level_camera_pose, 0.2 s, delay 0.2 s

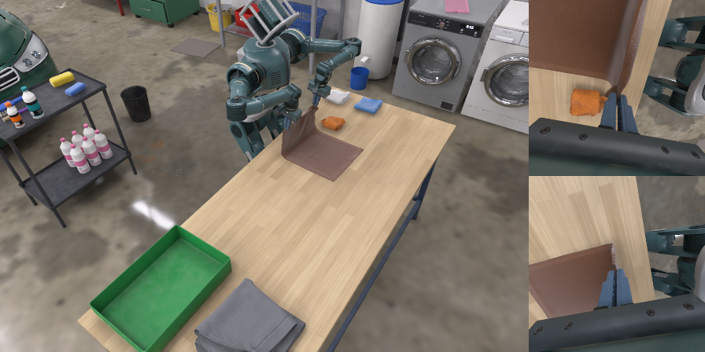R 61 1155 1539, -13 99 10, -77 -16 62, 3. L 217 1153 1728, -14 99 10, -77 -17 62, 5. Base. Camera 1350, -3 69 72, 100 4 0
R515789635487599510423484562003 L554788682486599510423483562005 B500500500

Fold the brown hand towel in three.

R512797637477596517425471560000 L551796685476596517426470560007
